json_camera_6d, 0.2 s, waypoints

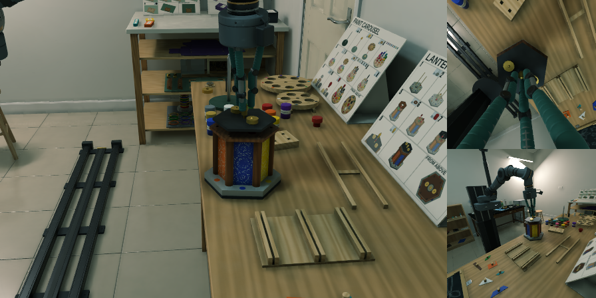R 46 -104 992, 4 86 51, 98 -14 17, 15. Base. Camera 1360, 0 -90 -43
{"arm": {"position": [0.046, -0.104, 0.992], "rotation": [-0.218, -0.494, 0.842, 0.975, -0.143, 0.169], "gripper": 0.015}, "base": [0.000, 0.000, 0.000]}

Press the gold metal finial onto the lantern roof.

{"arm": {"position": [0.047, -0.097, 0.995], "rotation": [-0.219, -0.494, 0.842, 0.975, -0.143, 0.169], "gripper": 0.000}, "base": [0.000, 0.000, 0.000]}
